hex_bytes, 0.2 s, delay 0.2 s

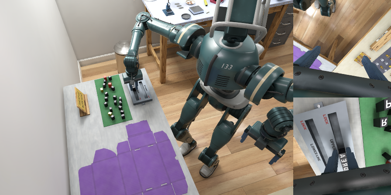R -118 998 909, 0 100 0, -96 0 -28, 22. L 387 790 383, 0 100 0, 66 0 -75, 110. Base. Camera 1031, -3 77 64, 100 4 0

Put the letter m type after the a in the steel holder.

7BD83574E80180388CCE1800800800800800800000800800800
